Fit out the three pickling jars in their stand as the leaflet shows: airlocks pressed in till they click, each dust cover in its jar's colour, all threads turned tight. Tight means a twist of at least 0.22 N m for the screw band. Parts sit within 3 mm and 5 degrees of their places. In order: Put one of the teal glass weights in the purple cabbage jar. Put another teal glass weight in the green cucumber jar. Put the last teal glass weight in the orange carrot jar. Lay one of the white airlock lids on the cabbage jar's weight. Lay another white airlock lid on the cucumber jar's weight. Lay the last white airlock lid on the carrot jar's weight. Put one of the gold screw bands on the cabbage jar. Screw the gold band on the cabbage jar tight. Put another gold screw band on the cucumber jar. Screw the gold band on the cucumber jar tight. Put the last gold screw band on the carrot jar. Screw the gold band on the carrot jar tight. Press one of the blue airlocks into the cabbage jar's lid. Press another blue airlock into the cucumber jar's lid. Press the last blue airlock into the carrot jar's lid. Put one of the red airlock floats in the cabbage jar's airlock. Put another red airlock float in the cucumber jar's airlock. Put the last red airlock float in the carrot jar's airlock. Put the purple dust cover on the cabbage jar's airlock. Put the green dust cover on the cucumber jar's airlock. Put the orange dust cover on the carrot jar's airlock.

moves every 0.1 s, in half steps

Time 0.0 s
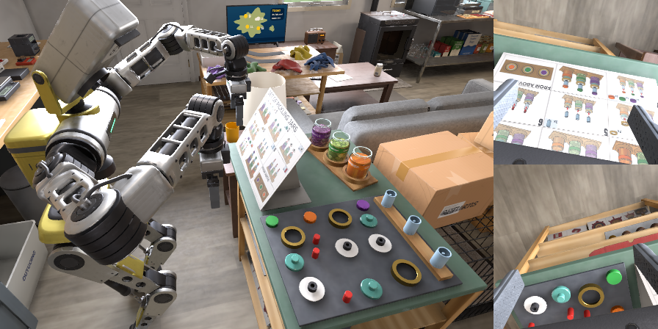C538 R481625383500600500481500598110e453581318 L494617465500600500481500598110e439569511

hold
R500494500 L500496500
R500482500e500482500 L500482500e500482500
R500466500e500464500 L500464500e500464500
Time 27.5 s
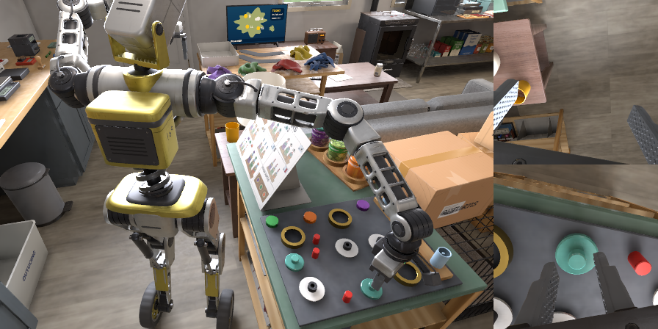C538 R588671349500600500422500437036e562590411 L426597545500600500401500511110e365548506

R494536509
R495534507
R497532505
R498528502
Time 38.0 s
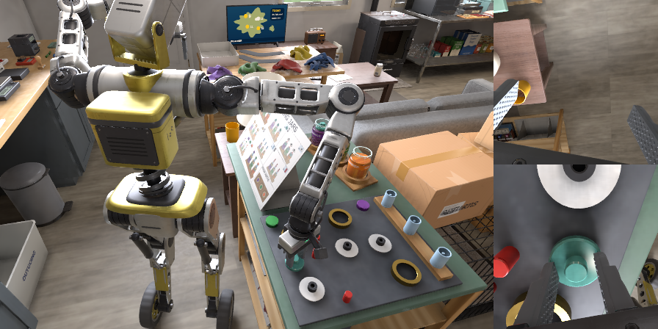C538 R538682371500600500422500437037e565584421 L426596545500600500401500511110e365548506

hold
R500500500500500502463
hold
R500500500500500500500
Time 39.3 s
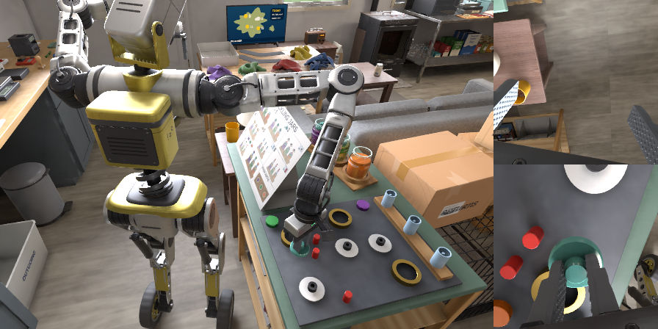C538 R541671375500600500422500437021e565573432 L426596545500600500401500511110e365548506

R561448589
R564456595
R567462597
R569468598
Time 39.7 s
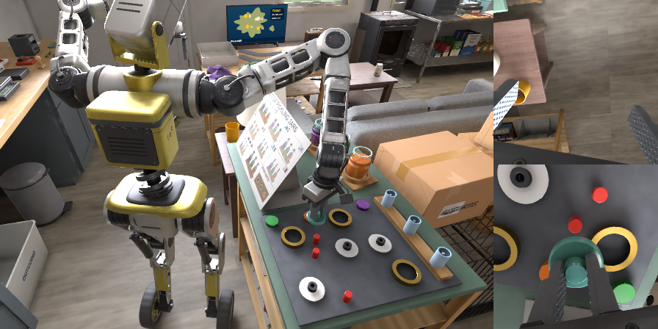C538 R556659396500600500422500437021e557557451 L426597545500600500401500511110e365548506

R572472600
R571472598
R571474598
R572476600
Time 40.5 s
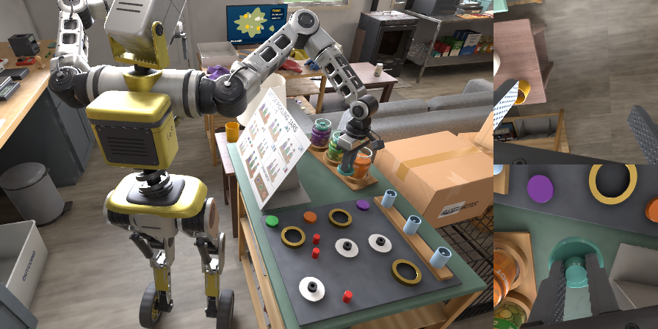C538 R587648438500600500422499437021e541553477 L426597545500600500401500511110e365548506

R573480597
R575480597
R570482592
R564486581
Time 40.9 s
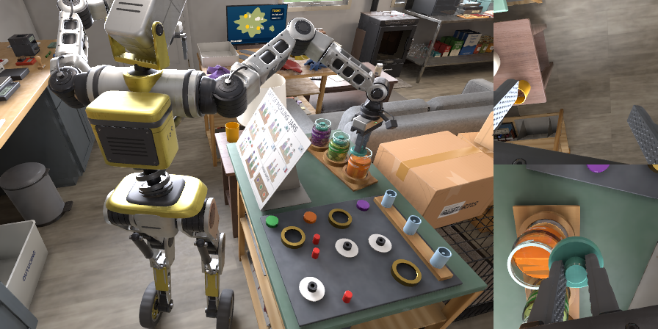C538 R601645457499600500422499437021e541560481 L426597545500600500401500511110e365548506

R549492559
R532498536
R516500517
hold
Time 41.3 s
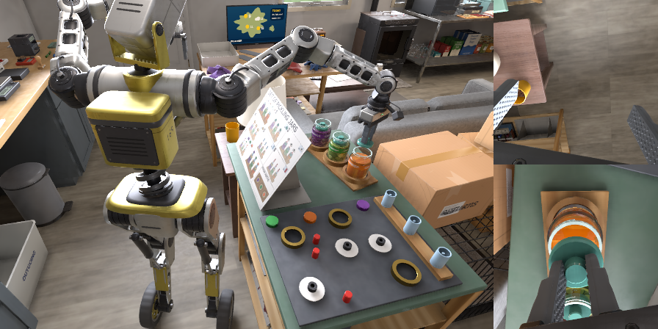C538 R610643468500600500422500437021e543564480 L426597545500600500401500511110e365548506

hold
hold
R500520500
R500538500
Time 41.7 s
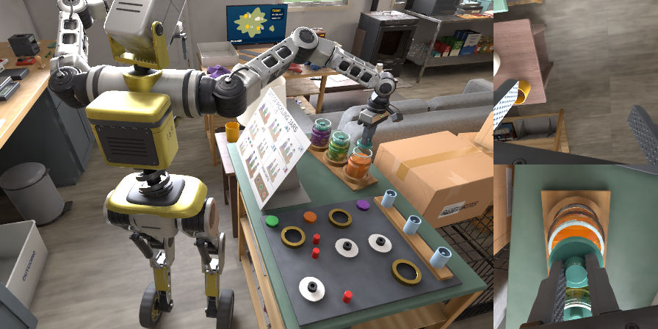C538 R610645468500600500422500437021e543565480 L426596545500600500401500511110e365548506

R500544498
R500538500
R500532500
R500530500
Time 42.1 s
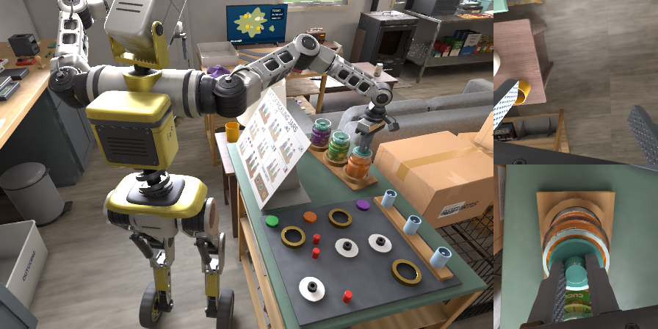C538 R610654468500600500422500437021e545570480 L426597545500600500401500511110e365548506

R500530500
R500528500
R500518500
R500506500
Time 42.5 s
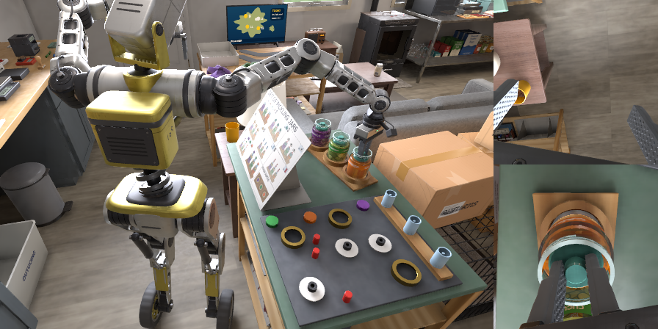C538 R610659468500600500422500437021e546573480 L426596545500600500401500511110e365548506

hold
hold
R500500500500500500510
R500500500500500500507
hold
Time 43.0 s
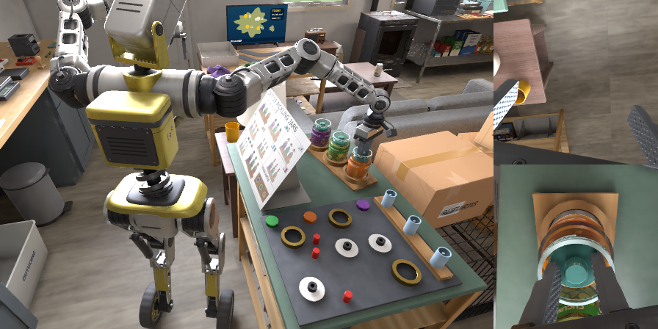C538 R610659468500600500422500437028e546573480 L426597545500600500401500511110e365548506

hold
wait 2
R500492500
R500480500
R500472500
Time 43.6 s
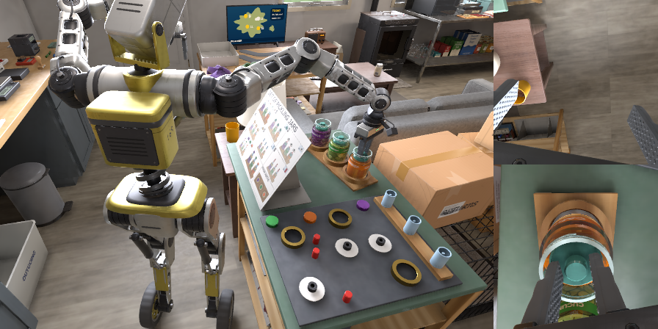C538 R610657468500600500422500437028e546572480 L426597545500600500401500511110e365548506

R500470498
R500470482
R500470459500500500503
R499478425
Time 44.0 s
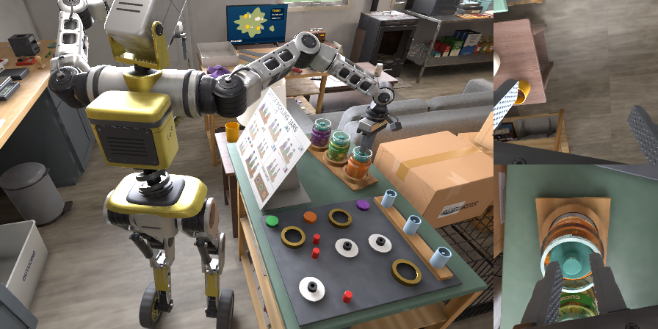C538 R610651464500600500422500437031e545568479 L426597545500600500401500511110e365548506

R499488396500500500503e525476462
R500500380e533482450
R497510376500500500503e536492446
R497520376
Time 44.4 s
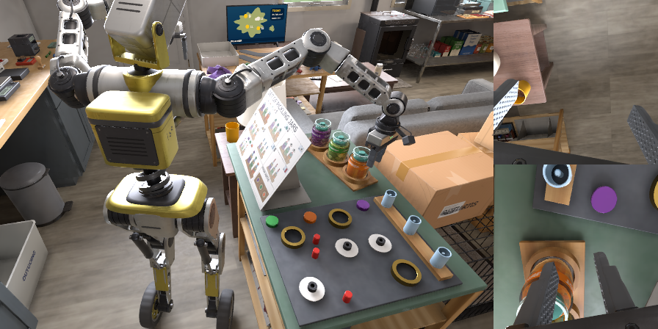C538 R609650440500600500422500437037e551564469 L426597545500600500401500511110e365548506

R497528376
R495534378
R496540380
R496544382
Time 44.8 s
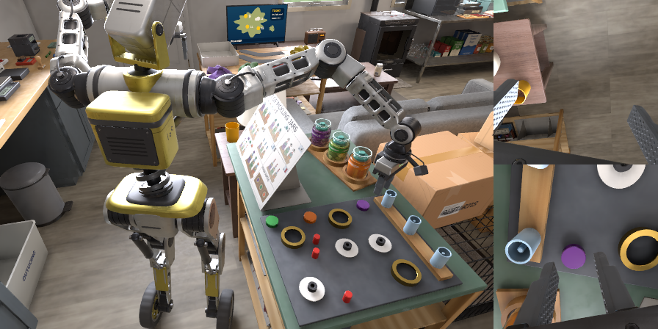C538 R608657414500600500422500437037e560568454 L426597545500600500401500511110e365548506

R495548385500500500503
R494552393
R495552405
R496542433
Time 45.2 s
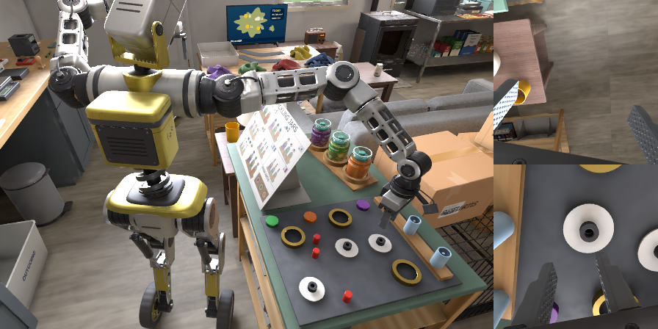C538 R607668391499600501422500437040e565577436 L426596545500600500401500511110e365548506

R498530460
R498516482498500498500
hold
hold
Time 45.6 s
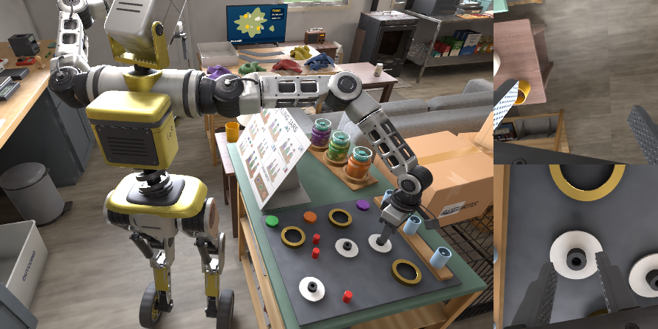C538 R606672385500600500422500437040e565580431 L426596545500600500401500511110e365548506

hold
R497514505
R494530509
R494536509
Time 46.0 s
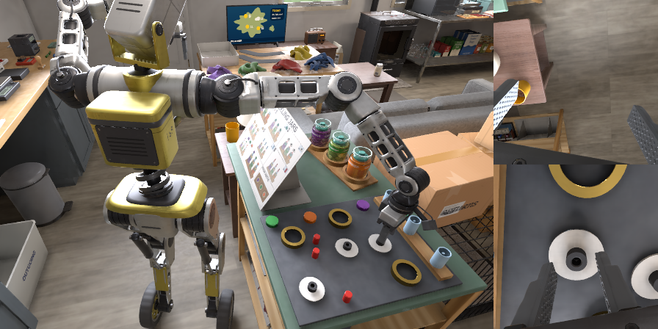C538 R606675386500600500422500437040e565580431 L426597545500600500401500511110e365548506

R495534507
R497532505
R498526502
R500514500
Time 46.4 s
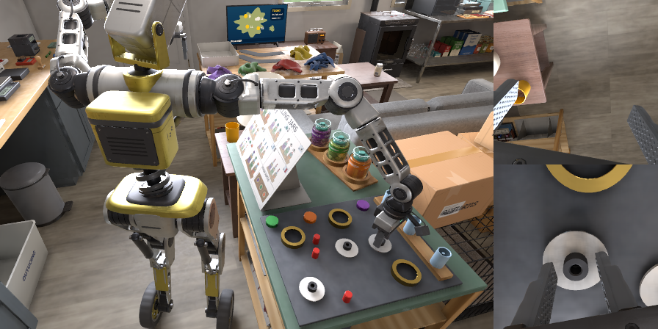C538 R605681387500600500422500437040e565582428 L426596545500600500401500511110e365548506

hold
R500500500
R500500500500500500460
hold
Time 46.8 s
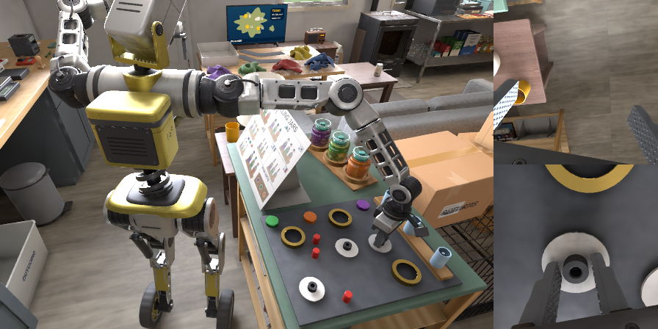C538 R605683387500600500422500437022e565583428 L426597545500600500401500511110e365548506

hold
hold
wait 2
R500488500
R498476502
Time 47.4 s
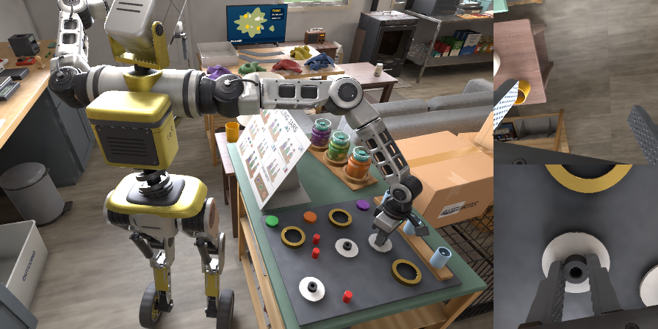C538 R605681387500600500422500437023e565582428 L426596545500600500401500511110e365548506

R495468515
R486464533
R478454562
R473448585
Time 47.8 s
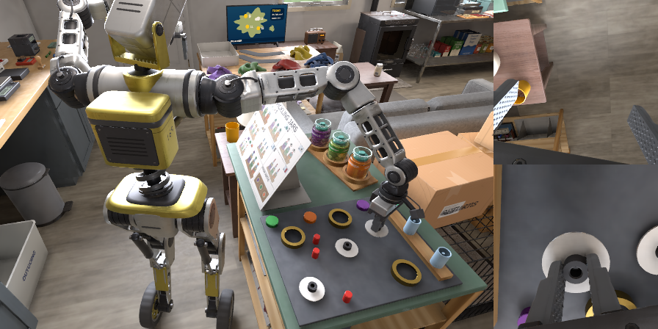C538 R602672397501600500422500437023e564576439 L426596545500600500401500511110e365548506

R470446602
R470448610
R468452615
R471456616
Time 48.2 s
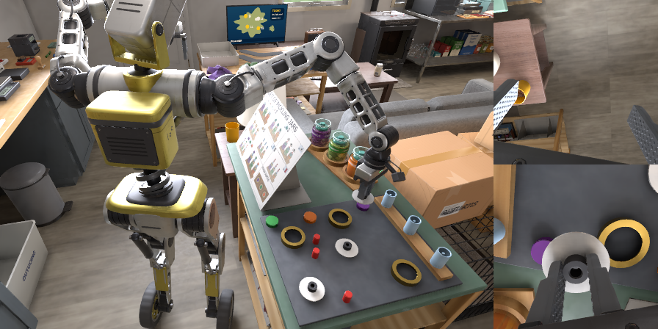C538 R596661420501600500422500437023e557563459 L426597545500600500401500511110e365548506

R473458618
R476462619
R478464621
R478466621
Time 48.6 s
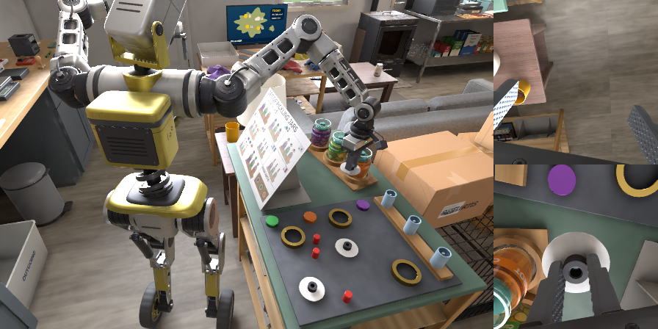C538 R591653446500600500422500437023e543556476 L426596545500600500401500511110e365548506

R480470621
R482472622
R485474624
R485476624
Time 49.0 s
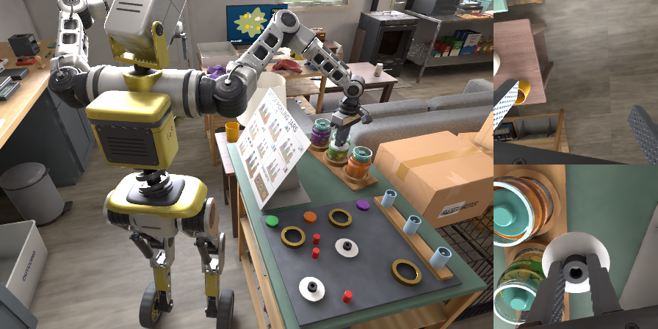C538 R587647472500600499422500437023e529555488 L426597545500600500401500511110e365548506

R487480623
R487484625
R489488627
R491490624
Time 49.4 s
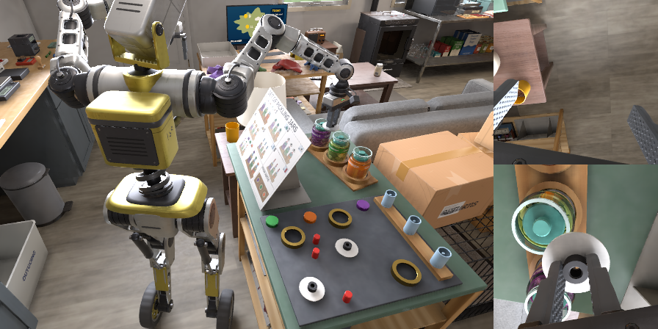C538 R585644499500600499422500437023e519559495 L426597545500600500401500511110e365548506

R494498618
R495504607
R498512580
R500516549
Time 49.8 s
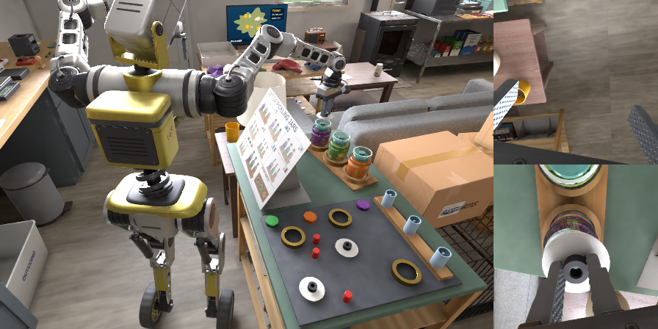C538 R584645519500600499422499437023e518567498 L426597545500600500401500511110e365548506

R502510520
R501504506
hold
hold
R502516500e508504498
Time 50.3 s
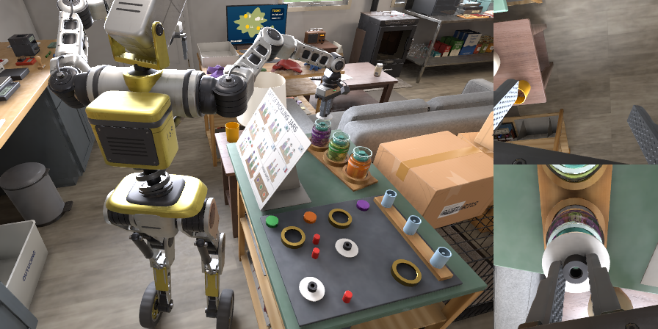C538 R584646521500600500422500437023e519569498 L426597545500600500401500511110e365548506

R502532500
R502536500
R500530500
R498516500
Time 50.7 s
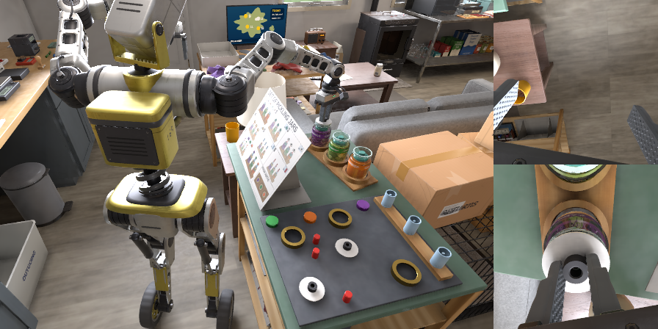C538 R584653521500600500422500437023e521572498 L426597545500600500401500511110e365548506

R500506500
hold
hold
R500500500500500500511
hold
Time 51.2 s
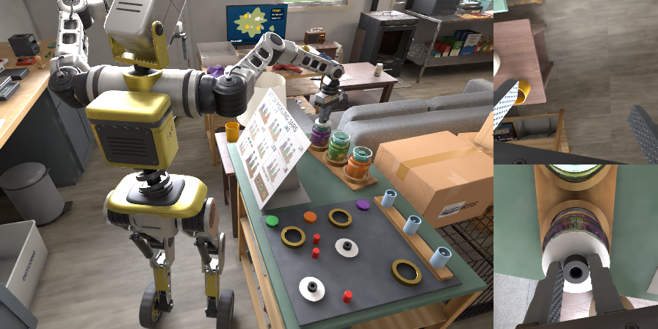C538 R584654521500600500422500437034e521573498 L426597545500600500401500511110e365548506

hold
hold
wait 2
R500482500
R501464496
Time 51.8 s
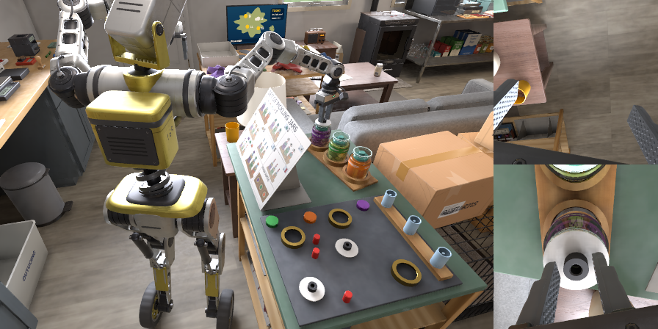C538 R584651521500600500422500437034e520572498 L426597545500600500401500511110e365548506

R502460481
R504470460
R507480425
R507488396
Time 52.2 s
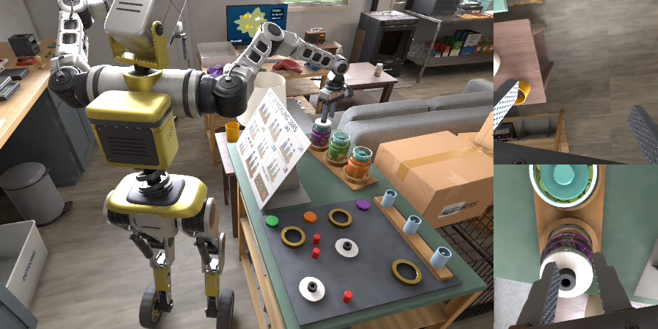C538 R585646512500600500422500437034e519565497 L426597545500600500401500511110e365548506

R506496380e510456482
R505504374500500500503e520460478
R502510371e527468474
R502514371e533474471
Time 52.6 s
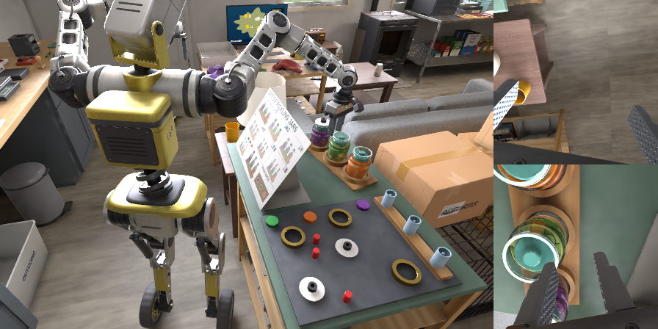C538 R586646482500600501422501437037e523557492 L426597545500600500401500511110e365548506

R500516373e542480467
R499518374e549484461
R499522374e554488456
R497524374498500500503e559494449
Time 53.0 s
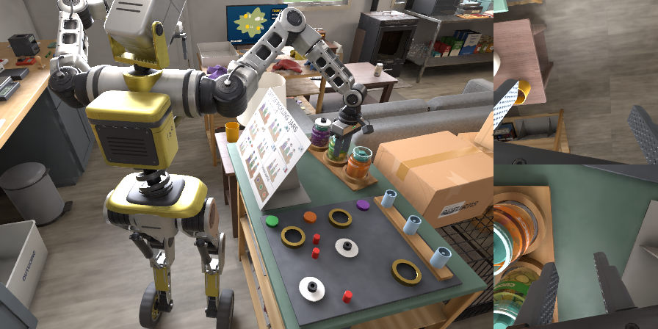C538 R585651455500600501422500437038e533553484 L426596545500600500401500511110e365548506

R497526374
R495528375
R495530376
R493530377
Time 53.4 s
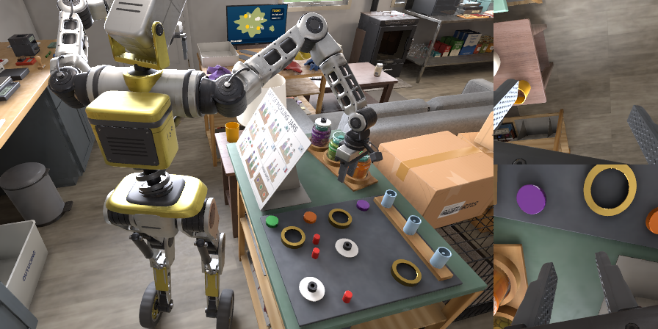C538 R584656432500600500422500437040e546553470 L426597545500600500401500511110e365548506

R493532377
R493534377
R493534377
R491536379
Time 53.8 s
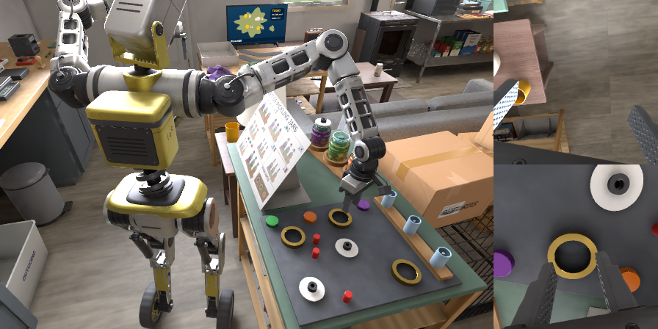C538 R582664402500600500422500437040e558560453 L426597545500600500401500511110e365548506

R491538386
R491536396
R493530424
R494522452
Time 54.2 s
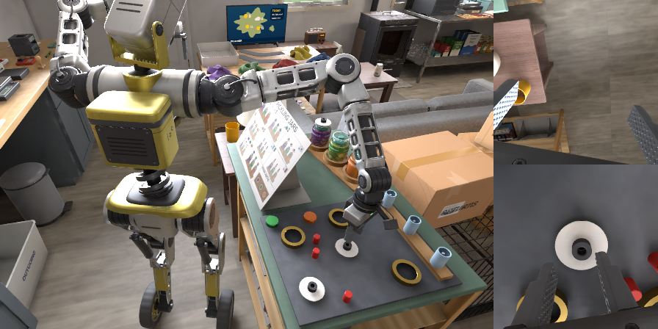C538 R580671383500600500422500437040e564571438 L426596545500600500401500511110e365548506

R498510478
hold
R500500500
hold
R500502502
R497514505
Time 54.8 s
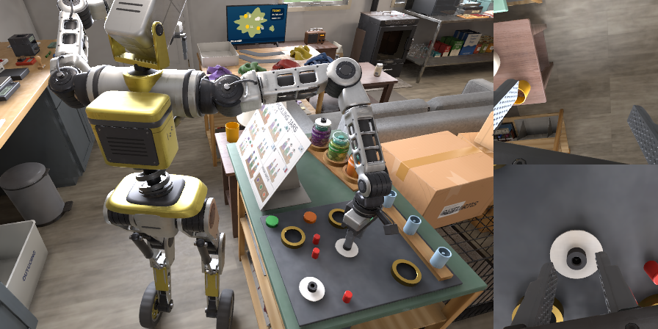C538 R580672381500600500422500437040e564572435 L426597545500600500401500511110e365548506

R494528509
R494536509
R495536507
R496532503
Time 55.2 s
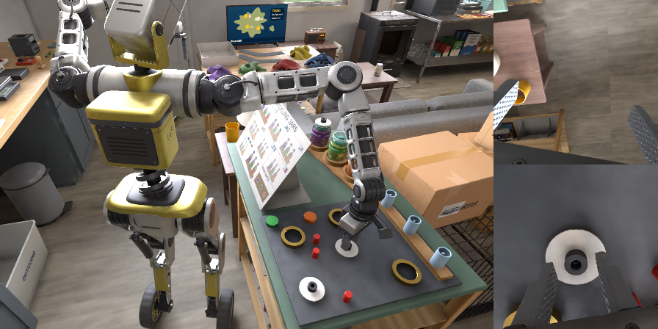C538 R578679382500600500422500437040e565574433 L426596545500600500401500511110e365548506

R498526502
R500514502
hold
R500500500
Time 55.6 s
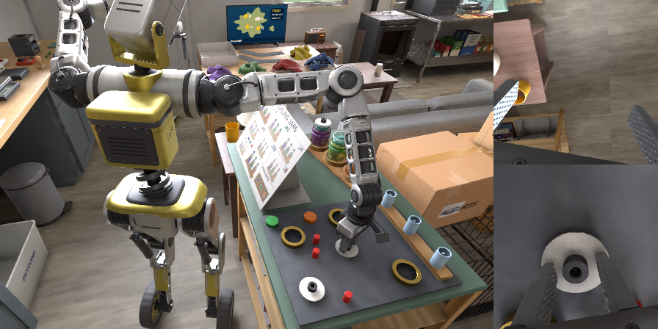C538 R578683383500600500422500437040e565576431 L426597545500600500401500511110e365548506

R500500500500500500460
hold
hold
hold
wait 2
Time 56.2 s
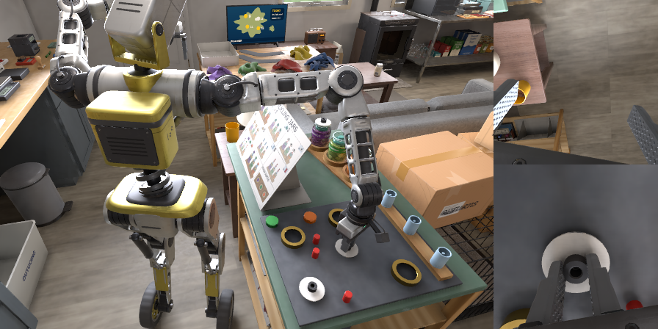C538 R578683383500600500422500437022e565576431 L426597545500600500401500511110e365548506

R500488500
R500476502
R501468514
R501464533
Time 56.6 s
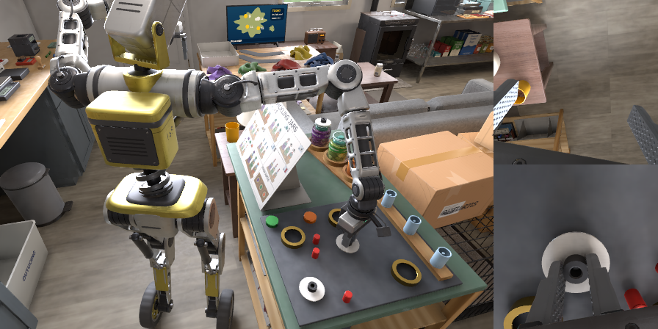C538 R578677385500600500422500437022e565573434 L426596545500600500401500511110e365548506

R502456561
R505450585
R506448601
R508450607
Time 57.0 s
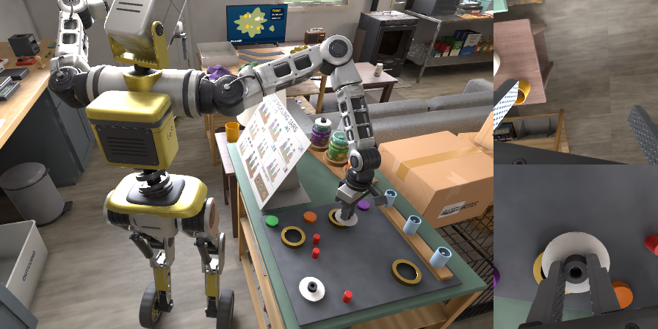C538 R580668401500600500422500437022e560562448 L426597545500600500401500511110e365548506

R510454608
R510456608
R510458610
R513460612
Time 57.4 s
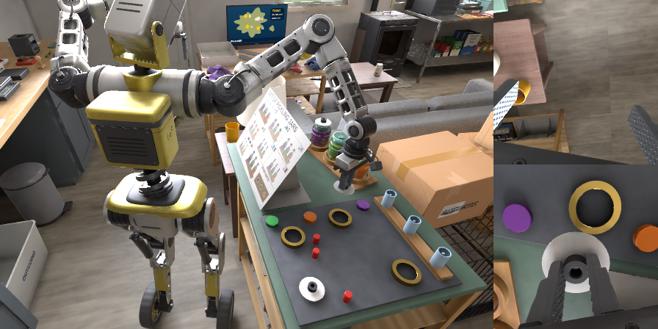C538 R582658424500600500422500437022e550553465 L426596545500600500401500511110e365548506

R515464613
R515466613
R517468613
R519470612
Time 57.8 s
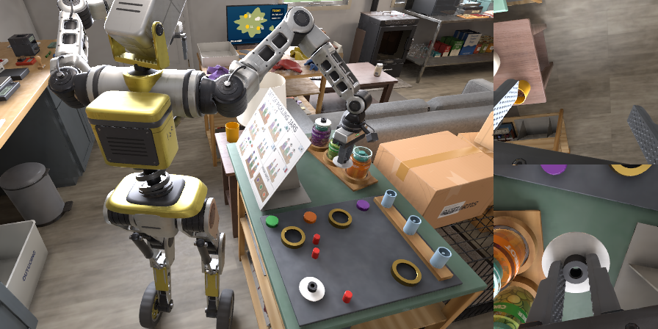C538 R586650451500600500422500437022e538551479 L426596545500600500401500511110e365548506

R521472614
R522476616
R523480614
R527484613
